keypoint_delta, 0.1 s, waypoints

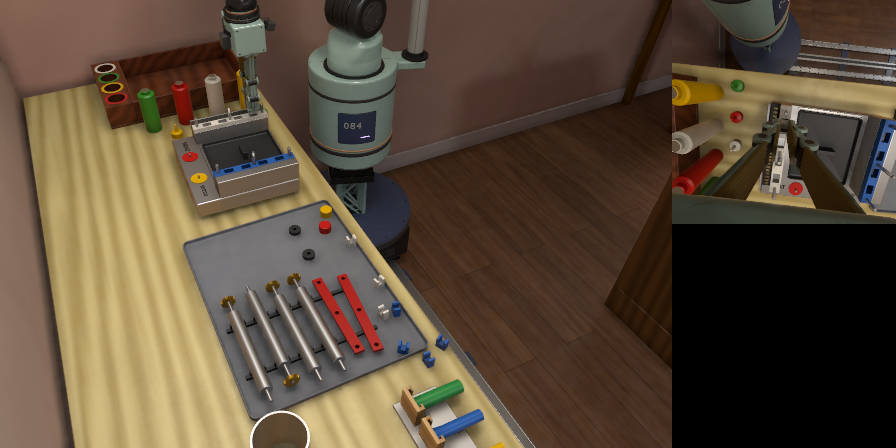R -232 837 1396, 0 100 0, 40 0 -92, 13. Base. Camera 980, 0 68 73, 100 0 0

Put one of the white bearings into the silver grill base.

R500503500505501489495501513 B500500500
